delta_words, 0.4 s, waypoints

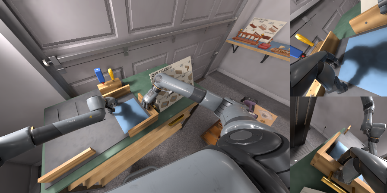R 32 567 399, 0 100 0, -82 0 -58, 11, tips 17 33 123, 25 61 125, 6 61 124, -14 61 121. L -239 598 411, -8 100 2, -18 0 -98, 60, tips 17 -8 124, 27 -84 125, 6 -85 125, -16 -85 121. Base. Camera 633, 0 75 66, 100 0 0

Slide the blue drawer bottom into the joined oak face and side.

R right 0 tipaway 0 close 11t507543475i498471486m500486493r501493497 L down 10 close 1t500499500i500500500m500500500r500500500 B500500500
